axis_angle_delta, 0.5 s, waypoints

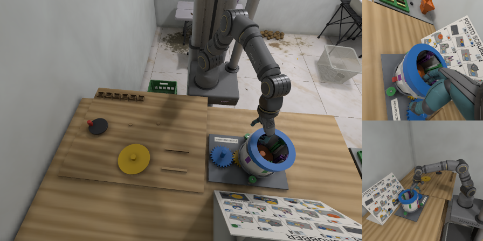R 478 177 1012, -25 -23 -94, 83 46 -33, 45, tips 13 11 104, 21 68 105, 5 69 105. Base. Camera 830 -87 1621, -53 -4 -85, -8 100 0

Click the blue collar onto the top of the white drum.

position: 0.1 0.6 1.3; gripper: 4.4; thumb: 0.0 0.0 0.0; index: 0.0 0.0 0.0; middle: 0.0 -0.1 0.0
